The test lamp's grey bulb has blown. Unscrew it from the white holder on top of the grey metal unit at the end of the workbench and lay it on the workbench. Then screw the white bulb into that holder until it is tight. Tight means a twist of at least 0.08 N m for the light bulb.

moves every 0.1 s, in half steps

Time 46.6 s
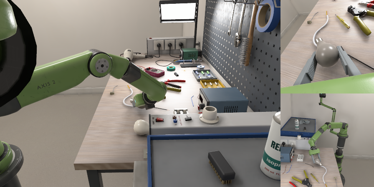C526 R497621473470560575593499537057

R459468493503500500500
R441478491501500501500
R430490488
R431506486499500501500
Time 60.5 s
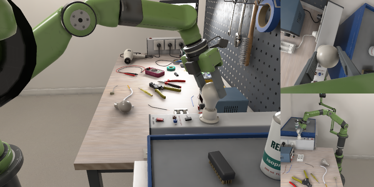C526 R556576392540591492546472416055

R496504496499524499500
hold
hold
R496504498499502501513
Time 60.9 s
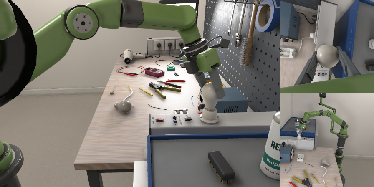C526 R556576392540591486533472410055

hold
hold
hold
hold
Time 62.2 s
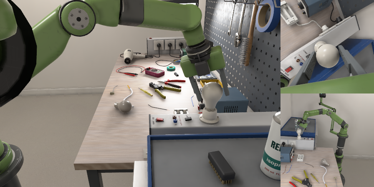C526 R555576392536593501590466473068

R498500504480384496500
R497498503482384492500
R498500504484384488500
R500500503484384482500
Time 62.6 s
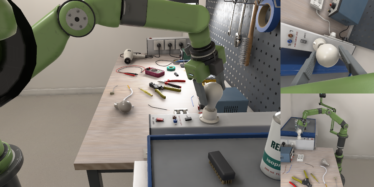C526 R555576393531593519572464560068

R498500504484386479500
R497498503486386475500
R498498504489390472500
R499498501490404471500
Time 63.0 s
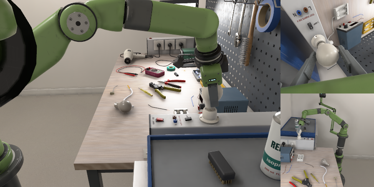C526 R555576394526591533500466594068

R499500501493422474500
R499500501497454484500
hold
hold
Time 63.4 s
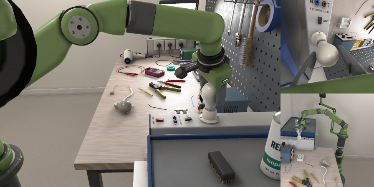C526 R555576394523589540463471588068

hold
R500500500500500500485
hold
hold
hold
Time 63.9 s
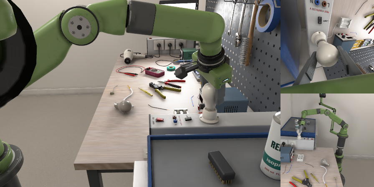C526 R555576394523589540463471588056

hold
hold
R500500500500514500500
R503500497500542500496
R504500496498568504500
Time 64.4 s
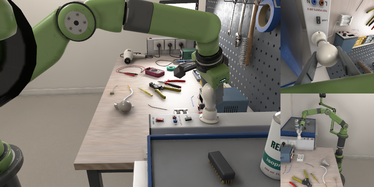C526 R555576394528589536474471592055

R503500495499586511500
R500500494503596516500
R499500496509600522500
R499500496517600528500
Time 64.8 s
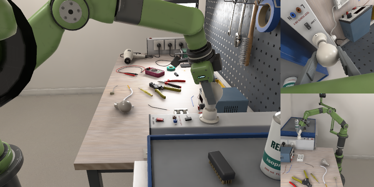C526 R555576393536592514538472588055

R499500499524600527500
R500500500529600520500
R501500499530600513500
R501500499531600507500
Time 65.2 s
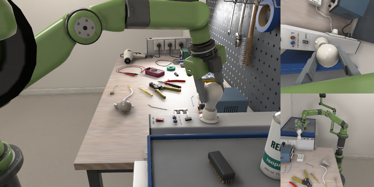C526 R554576393528596507585472544056

R503500497530600500500
R504500496529602496500
R504500496527602492500
R505500493525602486500
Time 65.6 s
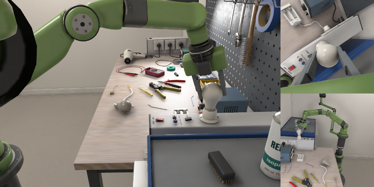C526 R555576393533594504588471463056

R503500492521602481500
R502500490514596482500
R499502490506586489500
R498502491502564496500
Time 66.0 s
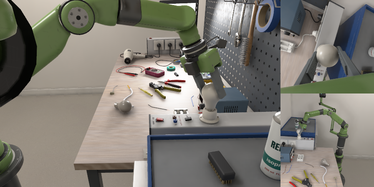C526 R556576392540591489542471414055

R496502493499532499500
R496502496
hold
hold
R496502496499502501513
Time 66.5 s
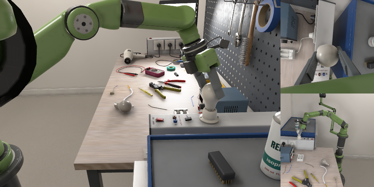C526 R556576391539591484529471409055

hold
hold
hold
R500502503497484503500
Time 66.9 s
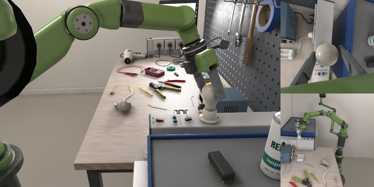C526 R555576391539591483528471409068

R500502503491458508500
R500500503484428512500
R500500503479406513500
R498500504479392513500
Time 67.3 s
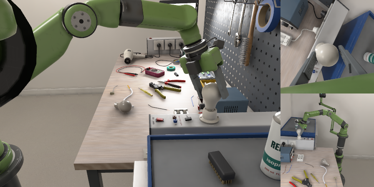C526 R555576392538592492568466434068

R500502503480386510500
R501500504478382506500
R500500503479382500500
R497500505482382495500
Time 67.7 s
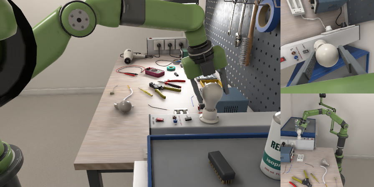C526 R555576392534594507593466510068

R498498504484382491500
R500500506485384486500
R500500503484384482500
R498500504486384478500
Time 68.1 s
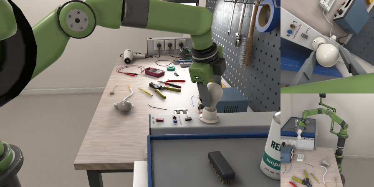C526 R555576393529593523551464578068

R498500504487384474500
R498500504490392471500
R497500503493410471500
R499500501496434477500
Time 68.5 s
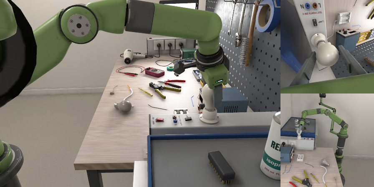C526 R554576394524590537477468592068

R500500500498466489500
hold
hold
R500500500500500500485
hold
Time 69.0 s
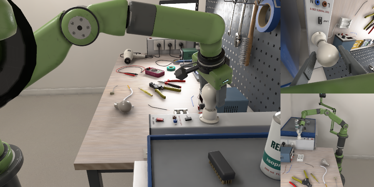C526 R554576394523589540462470588068

hold
hold
hold
R500500500499500499495
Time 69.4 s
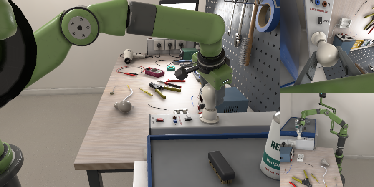C526 R554576394523589540462470588056

R500500500497504500500
R501500499499526501500
R503500497499554501500
R504500496500578506500
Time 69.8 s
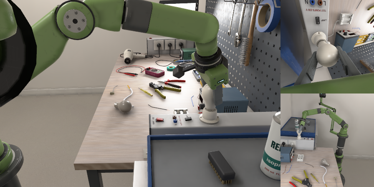C526 R555576394527589537473471592056

R503500495499590511500
R500500494505598520500
R499500496511600525500
R500500497518598527500
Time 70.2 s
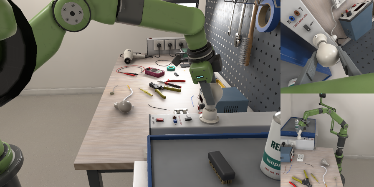C526 R555576393535593513545471585056

R500500497524600524500
R501500499529600517500
R501500499530602513500
R503500497531602505500
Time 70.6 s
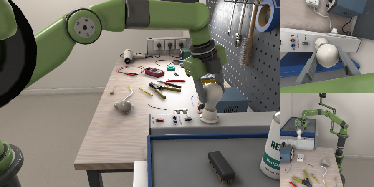C526 R554577393528596507591471529056

R504500496530602500500
R503500495527600494500
R503500495526602490500
R503500492524602484500
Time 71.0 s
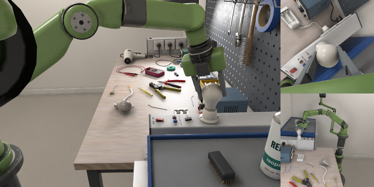C526 R555576393534594503585471456056

R502500490519600483500
R499502490512592487500
R496502490505580493500
R495502491501552499500
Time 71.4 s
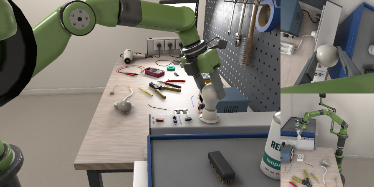C526 R556576392541591490544471415056

hold
R495502497500506500500
hold
R495502497
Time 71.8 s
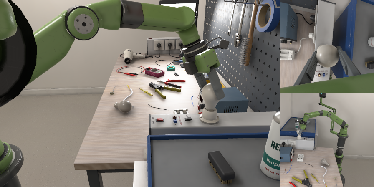C526 R556576391540590483529471409056

R495502497500500503512
hold
hold
hold
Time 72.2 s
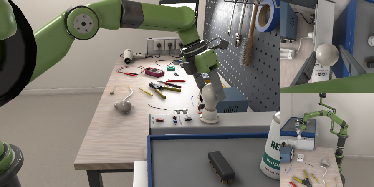C526 R555576391539591483529471409068

R499502499500498500500
R500502500494476505500
R501500501488448511500
R500500503482418513500
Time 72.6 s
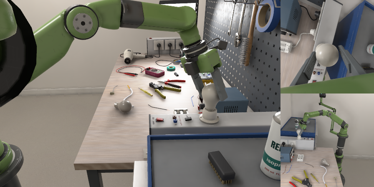C526 R555577391538592488552468421068

R498500504479398513500
R498500504478388512500
R500500503478384509500
R500500506480382505500
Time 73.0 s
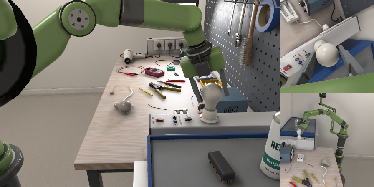C526 R555577392535594501591466477068

R498500504480382499500
R498500504483382493500
R500500503485382489500
R501500504485382484500
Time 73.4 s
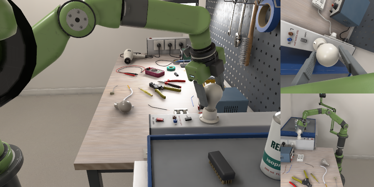C526 R555577393530593520569464564068

R500500506484384479500
R498500504486386475500
R498500504489388472500
R499500501490400471500
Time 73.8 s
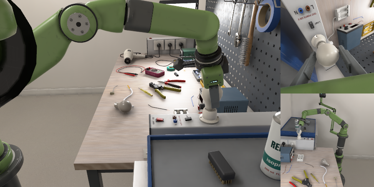C526 R555577394526591532504465594068

R497500503493416474500
R499500501495448483500
R501500501499478493500
hold
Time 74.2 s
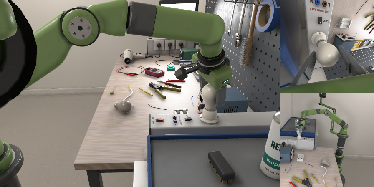C526 R555577394523589540462470588068

R500500500
R500500500500500500486
hold
R500500500
hold
